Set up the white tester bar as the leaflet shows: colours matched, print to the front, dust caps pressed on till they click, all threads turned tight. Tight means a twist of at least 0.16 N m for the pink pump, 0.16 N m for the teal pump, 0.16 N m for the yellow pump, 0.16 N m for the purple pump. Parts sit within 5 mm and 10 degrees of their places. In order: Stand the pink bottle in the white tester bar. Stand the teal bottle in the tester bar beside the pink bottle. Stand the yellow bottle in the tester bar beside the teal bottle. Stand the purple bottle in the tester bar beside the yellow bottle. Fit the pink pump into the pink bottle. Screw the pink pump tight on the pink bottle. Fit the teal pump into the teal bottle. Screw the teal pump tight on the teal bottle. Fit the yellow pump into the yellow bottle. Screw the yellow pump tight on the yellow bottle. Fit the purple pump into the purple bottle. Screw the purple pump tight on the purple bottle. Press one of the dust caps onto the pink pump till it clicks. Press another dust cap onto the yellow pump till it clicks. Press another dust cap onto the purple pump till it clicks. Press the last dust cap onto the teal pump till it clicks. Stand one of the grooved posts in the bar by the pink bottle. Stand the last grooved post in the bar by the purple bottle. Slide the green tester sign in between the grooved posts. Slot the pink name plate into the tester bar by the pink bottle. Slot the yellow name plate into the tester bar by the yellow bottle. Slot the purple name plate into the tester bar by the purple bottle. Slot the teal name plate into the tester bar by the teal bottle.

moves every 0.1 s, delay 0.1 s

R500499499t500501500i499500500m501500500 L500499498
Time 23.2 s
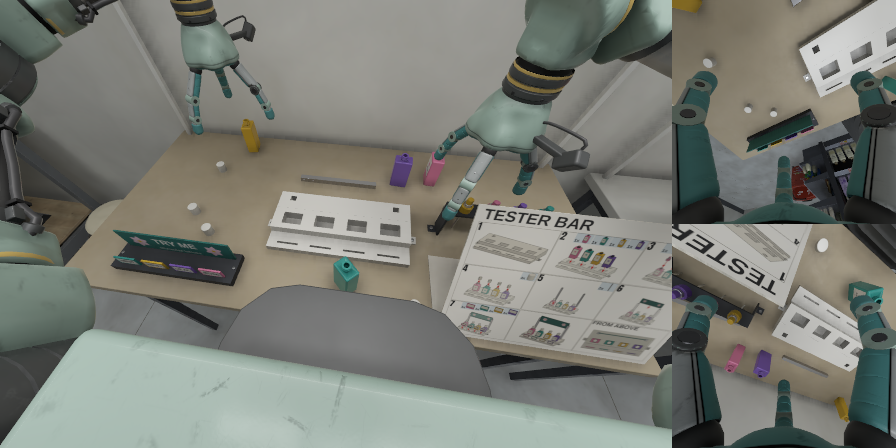C555 R557572322500600500401500515142t500418647i571541647m429541647e617533292 L446568371500600500599500485142t500582647i571459647m429459647e402524317 E509555

R499494502t500509500i492496500m508496500 L497499495
R498487507t500512500i490494500m510494500 L491499489
R496473517t500511500i491494500m509494500 L481498479500499500500
R493460526t500507499i491495499m509495499 L469498469
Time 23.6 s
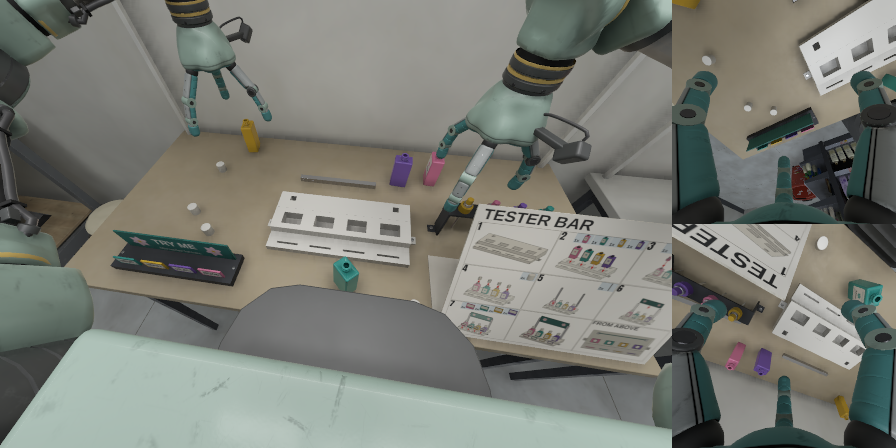C555 R557569324500600500401500514127t500429647i562536647m438536647e616532292 L443568369500600500599500485142t500582647i571459647m429459647e400524316 E509555

R491448534t500506500i491495500m509495500 L460498460500498500500
R489443538501498499500t500505500i491495500m509495500 L454498454500498500500
R490441540501491498500t500506500i490494500m510494500 L452499451500497500500
R491443540501482497500t500507500i490494500m510494500 L452498451499497500500
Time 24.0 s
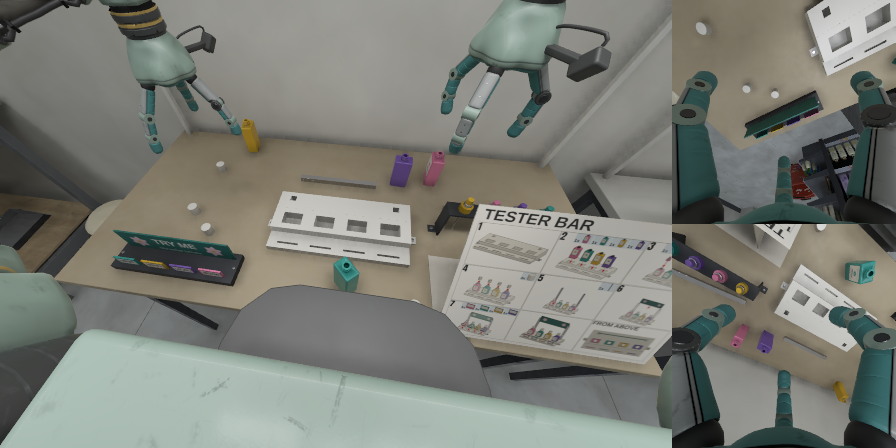C555 R554551337500600499401500513105t500437647i551530647m449530647e607518295 L429568355500600501599500488142t500582647i571459647m429459647e386525305 E509555

R493449537501476496500t500508500i490494500m510494500 L453499451499497500500
R495458533501475496500t500508500i490494500m510494500 L453498451499497500500
R498467530502476496500t500508500i491495500m509495500 L456498453
R501474529502476496500t500508500i496497500m504497500 L460498457499498500500
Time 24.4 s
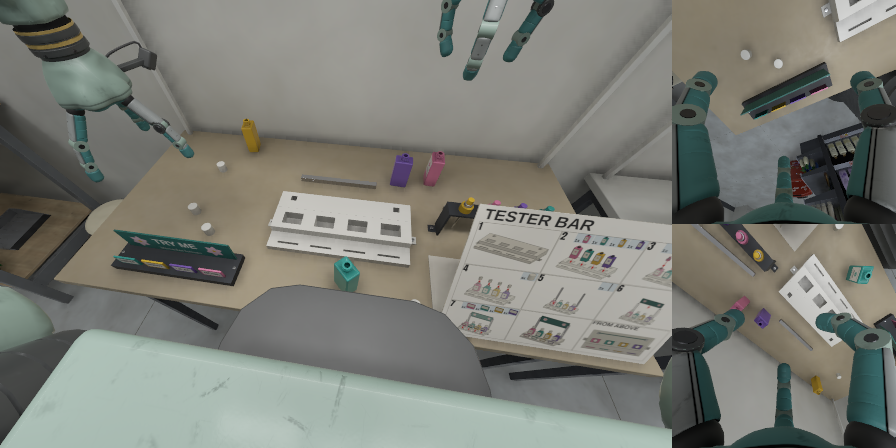C555 R551533351505600500401504484079t500447647i539522647m461522647e589500296 L411568337500600500600500492142t500582647i571459647m429459647e371530287 E509555

R504481529503477496500t500509500i496498500m504498500 L469501466
R507488528503478496500t500504500i498499500m502499500 L478504476499498501500
R510496527503479496500t500507499i488493497m512493497 L487508486
R512502526502480496500t500504500i499500500m501500500 L495512493
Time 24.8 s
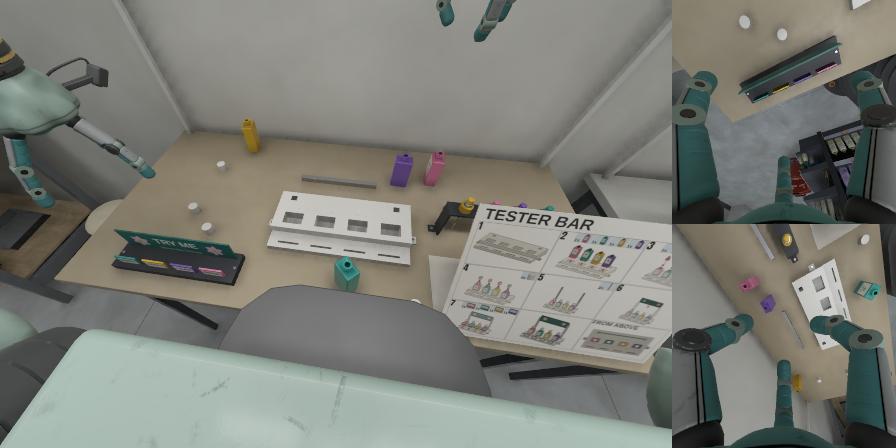C555 R553527363508600505410510457067t500455647i534520647m466520647e573495299 L400569326500600500600500494142t500582647i571459647m429459647e363537273 E509555

R514509525503479497500t500505500i502501500m498501500 L499511497
R515514525503476497500 L501506498
R518520524504474497500
R520525523504473497500
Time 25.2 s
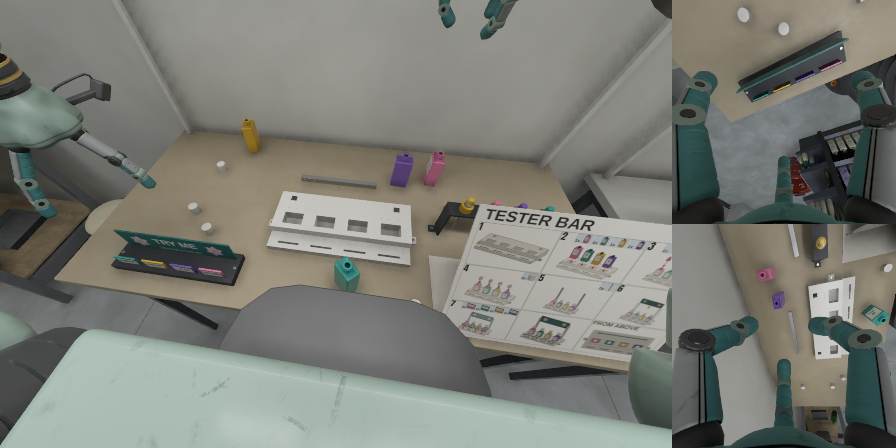C555 R557529372510599509424514437061t500460647i533519646m467519646e566499303 L399573324500600499600500494142t500582647i571459647m429459647e362539271 E509555

R524534523505470497500 L501498499
R529543526506467497500
R531550528506467498500
R531553528505471499500
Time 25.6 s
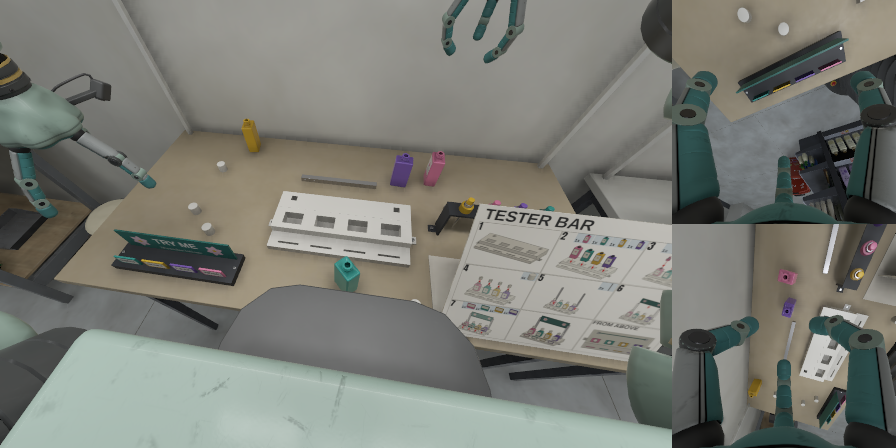C555 R566544384508598520459521412062t500461647i534519646m466519646e575506306 L399573325500600499600500494142t500582647i571459647m429459647e362539271 E509555

R527554524504480499500
R522554519503490500500
R517555514
R514558510
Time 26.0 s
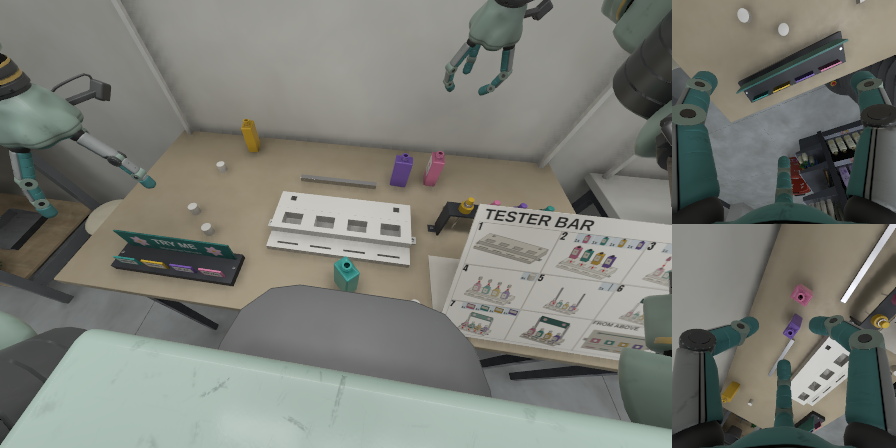C555 R575564393504597525480525405062t500461647i534519646m466519646e583520309 L399573325500600499600500494142t500582647i571459647m429459647e362539270 E509555

R510562506
R507566502
R504566500
R503564498
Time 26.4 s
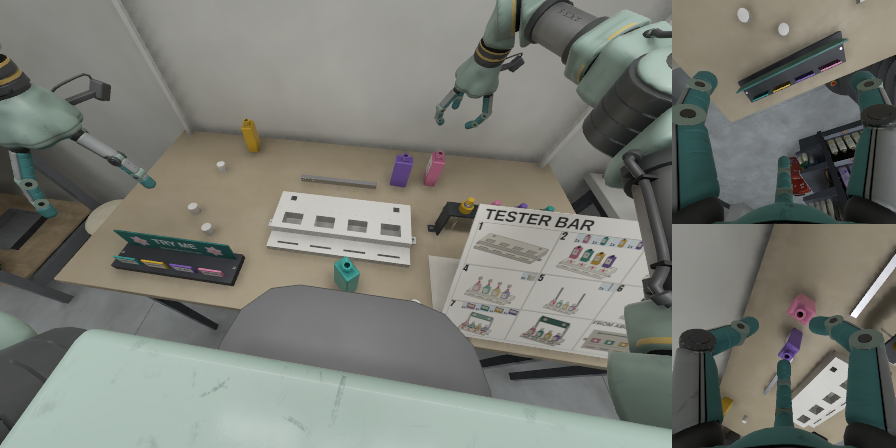C555 R579588396503597525480525405062t500461647i534519646m466519646e588533311 L399573325500600499600500494142t500582647i571459647m429459647e362539270 E509555

R502553498
R501539498
R501522498
hold
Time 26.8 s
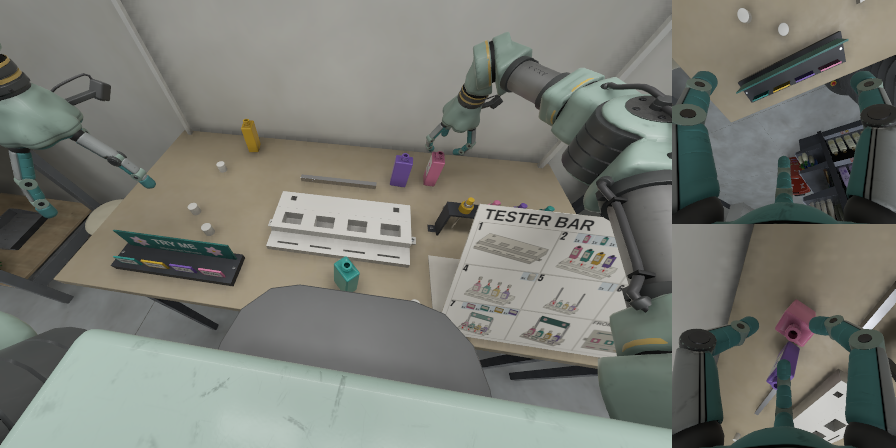C555 R579607396503597525480526405062t500461647i534519646m466519646e591545311 L399573324500600499600500494142t500582647i571459647m429459647e362539270 E509555

hold
hold
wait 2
R501498497 L501498498
R501497496 L502497497
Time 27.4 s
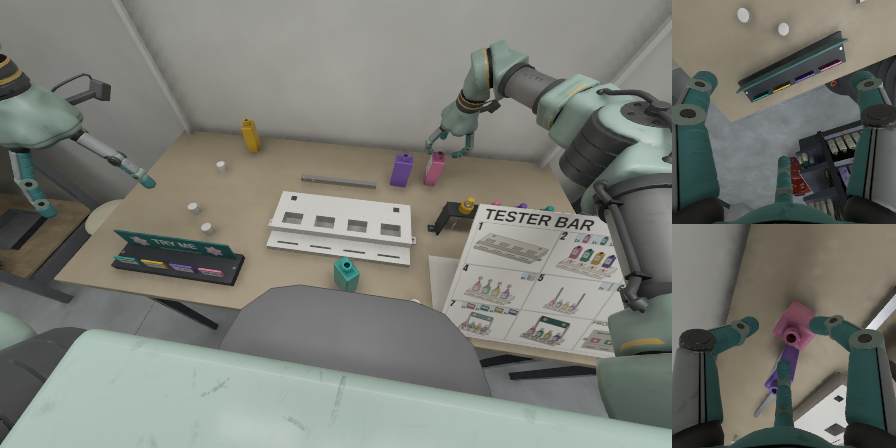C555 R579609396503597526480526405062t500461647i534519646m466519646e591547311 L399573325500600499600500494142t500582647i571459647m429459647e362539270 E509555

hold
L501497498
hold
hold
hold
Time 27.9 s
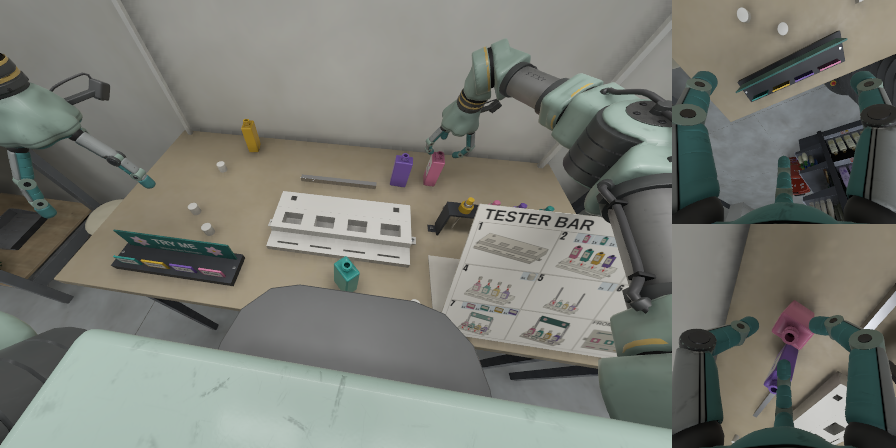C555 R579608396504597526480526405062t500461647i534519646m466519646e592546311 L399572324500600499600500494142t500582647i571459647m429459647e362539270 E509555

R499506499
R499513499
R499522499
R500525498
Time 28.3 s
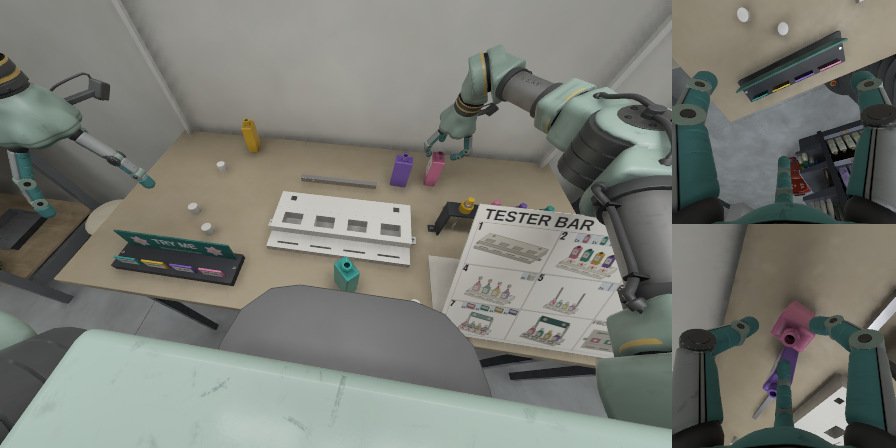C555 R579611396503597526480526405062t500461647i534519646m466519646e591548311 L399572324500600499600500494142t500582647i571459647m429459647e362539270 E509555

R501523498
R501515498
R501507498
hold
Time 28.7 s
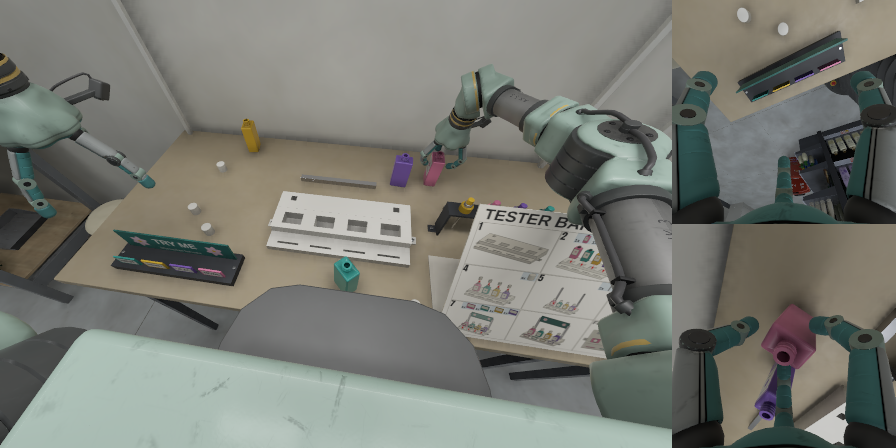C555 R579619396503597525480526405062t500461647i534519646m466519646e590553311 L399572324500600499600500494142t500582647i571459647m429459647e362539270 E509555

hold
hold
Rt500504500i497498500m503498500
Rt500505500i496498500m504498500
Rt500505500i496498500m504498500
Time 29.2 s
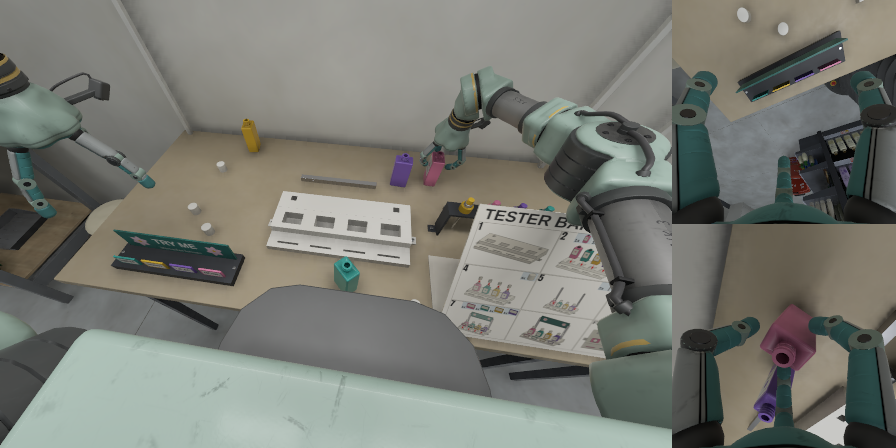C555 R579620396503597526480526405059t500463647i532519646m468519646e590553312 L399572324500600499600500494142t500582647i571459647m429459647e362539270 E509555

Rt500505500i496498500m504498500
Rt500505500i496498500m504498500
Rt500505500i496498500m504498500
Rt500505500i496498500m504498500
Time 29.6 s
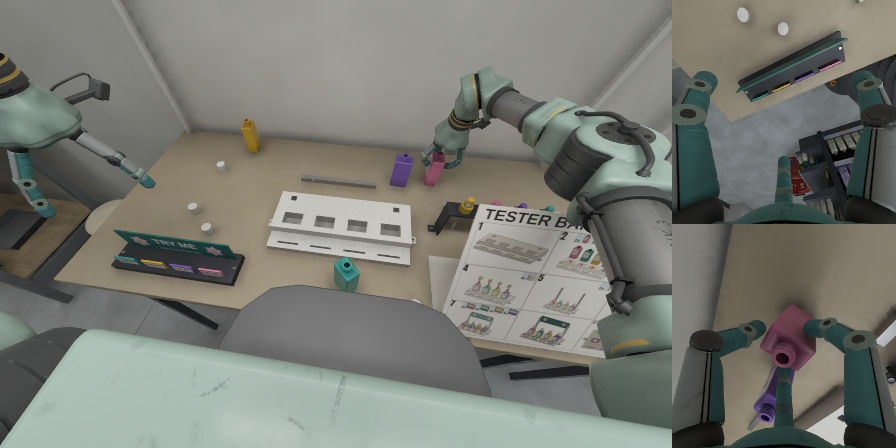C555 R579620396503597526480526405047t500470647i528516646m472516646e590553312 L399572324500600499600500494142t500582647i571459647m429459647e362539270 E509555

Rt500505500i496498500m504498500
Rt500505500i496498500m504498500
Rt500501500i499500500m500499500
Rt500508496i489493495m511493495
Rt500517492i478487489m522487489
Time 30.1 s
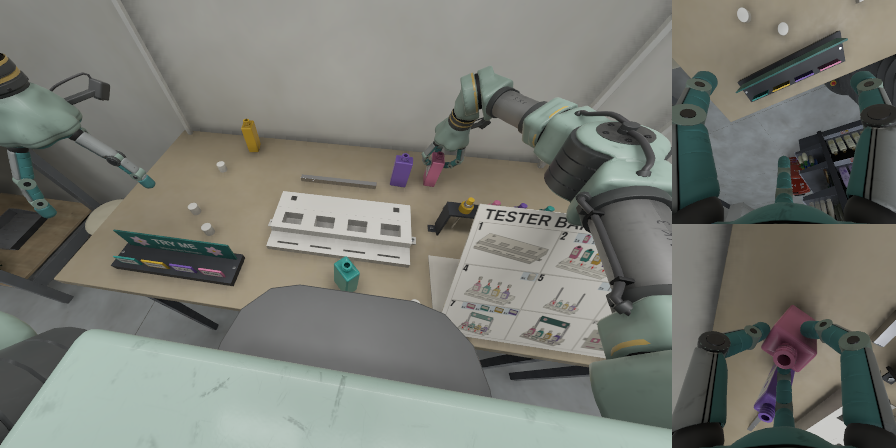C555 R579620396503597526480526405040t500474647i525515647m475514647e590553312 L399572324500600499600500494142t500582647i571459647m429459647e362539270 E509555

R500498498t500522489i471483483m529484483
R500492498i472485484m528486484
R500483498500499500500t500519491
R500467498500496500500
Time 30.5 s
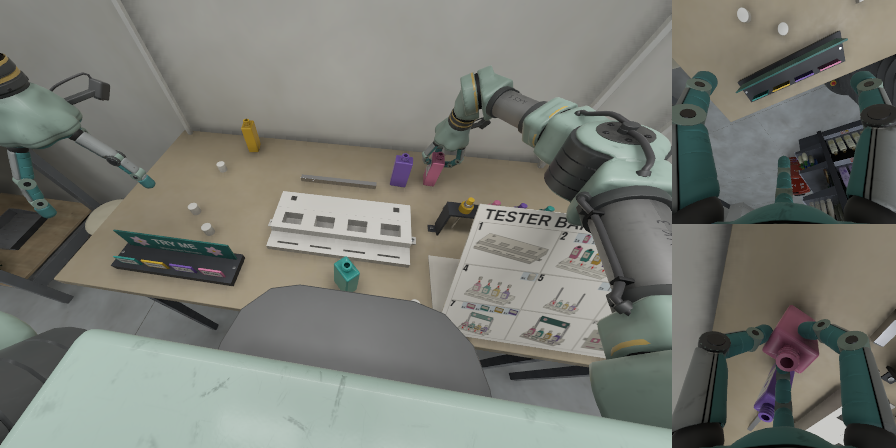C555 R579619396503597525480526405033t500478645i523512645m477512645e590553312 L399572324500600499600500494142t500582647i571459647m429459647e362539270 E509555

R499454497500493500500i472486484
R497448495500491500500m528487484
R493450494500490500500
R488455492500490500500e498481500
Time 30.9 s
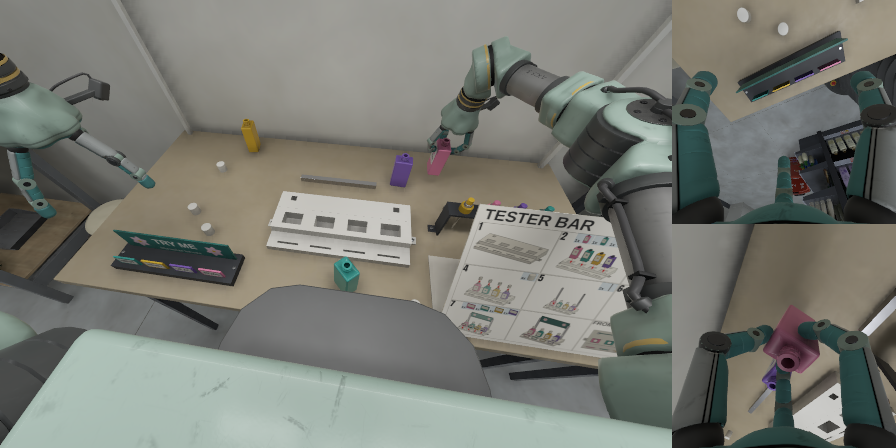C555 R578605396502597526487526404033t500479645i523513645m477512645e592544311 L399572324500600499600500494142t500582647i571459647m429459647e362539270 E509555

R484460491500490500500e498482498
R479466488500489500500
R475470487500488500500
R470476485500488500500
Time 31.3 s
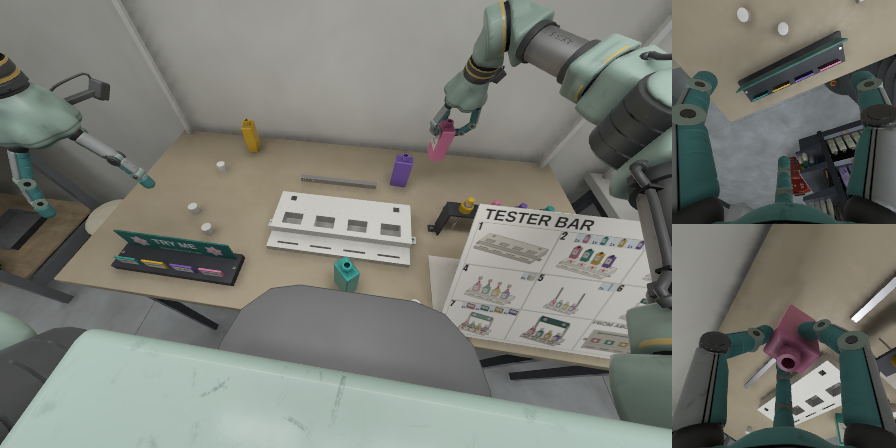C555 R572590393499597526500526403033t500479645i523513645m477512645e593536309 L399572324500600499600500494142t500582647i571459647m429459647e362539270 E509555

R467481484500488501500t500517492i471487484m529488484
R463487482500487501500
R459490480500485500500
R450494476500481500500
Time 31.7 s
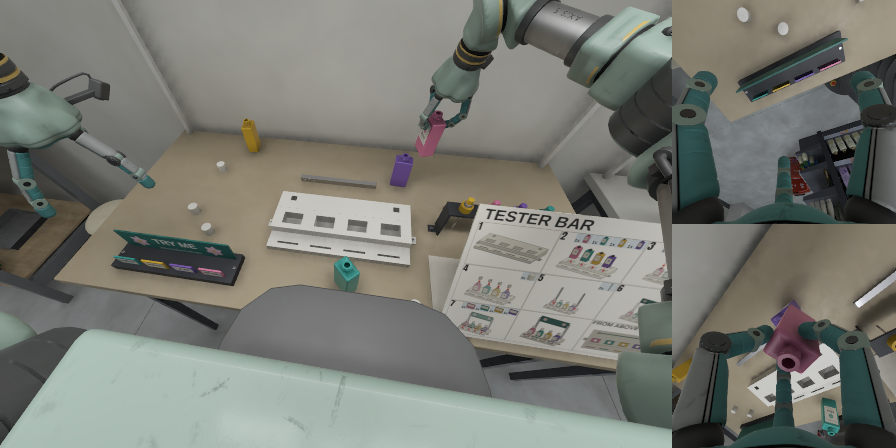C555 R560583388494597526515526405033t500479645i523513646m478513645e593531308 L399572324500600499600500494142t500582647i571459647m429459647e362539271 E509555

R442496472499477500500
R436498470499475501500
R434498469500474501500
R433498470500473501500i470488483
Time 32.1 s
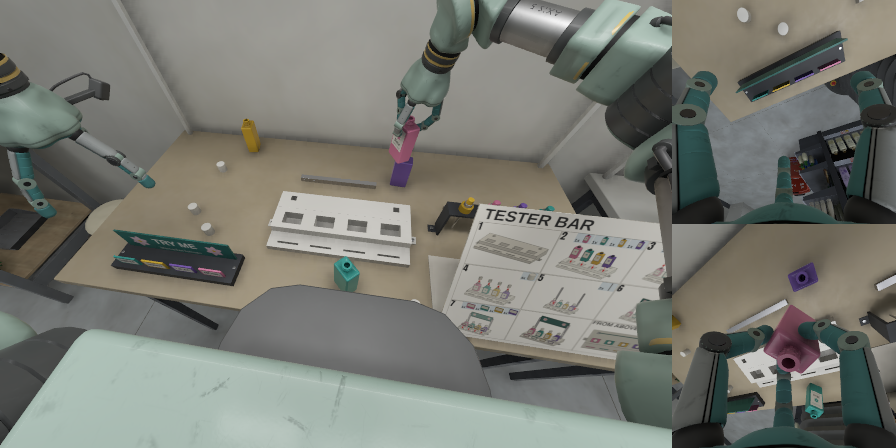C555 R539581378488597523541525412033t500479645i523513646m478513645e590529309 L399572324500600499600500494142t500582647i571459647m429459647e362539271 E509555

R433498469500473500500
R433499469500473500500
R433499469500474500500m530489483
R433499470499474501500
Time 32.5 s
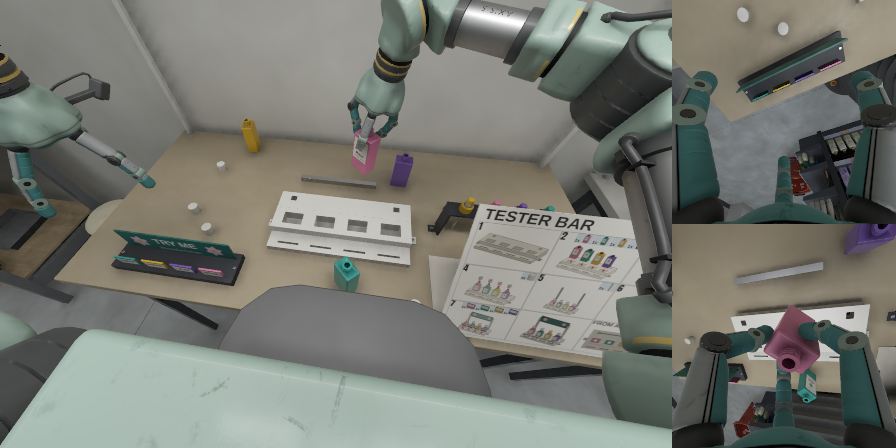C555 R514581367481597517568526431033t500479645i523513645m477513645e580529313 L399572324500600499600500494142t500582647i571459647m429459647e362539271 E509555

R434499470499475501500
R436499471500477501500t500515493
R440500472500480500500
R449504476500483500500
